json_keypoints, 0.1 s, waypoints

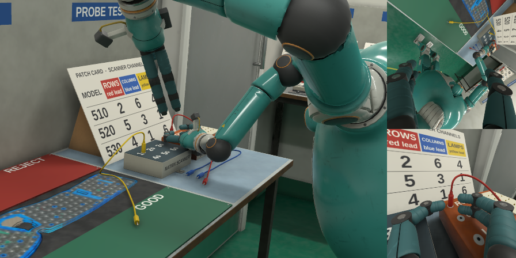R 688 -152 74, 93 -37 -6, -36 -92 12, 21, tips 0 -19 129, 12 18 130, -12 18 130. L 307 421 366, 10 -56 -82, 71 -54 45, 126, tips 0 75 145, 12 -74 147, -12 -74 147. Base. Camera -291 1177 542, 55 -79 -27, -81 -58 8
{"right": {"points": [577.2, -107.4, 81.6, 695.7, -133.3, 72.1, 681.0, -170.8, 76.9], "thumb": [0.0, -19.4, 128.9], "index": [11.5, 18.3, 130.4], "middle": [-11.5, 18.3, 130.4]}, "left": {"points": [294.6, 488.7, 465.0, 358.9, 382.3, 399.6, 254.8, 460.5, 333.3], "thumb": [0.0, 75.1, 145.4], "index": [11.5, -74.0, 146.6], "middle": [-11.5, -74.0, 146.6]}, "base": [0.0, 0.0, 0.000]}

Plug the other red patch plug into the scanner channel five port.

{"right": {"points": [545.7, -80.3, 178.7, 658.3, -114.5, 147.6, 640.4, -150.8, 149.1], "thumb": [0.0, -19.5, 129.4], "index": [11.5, 18.7, 130.6], "middle": [-11.5, 18.8, 130.6]}, "left": {"points": [294.3, 488.8, 465.2, 358.6, 382.4, 399.7, 254.4, 460.6, 333.5]}, "base": [-0.2, 0.0, 0.000]}
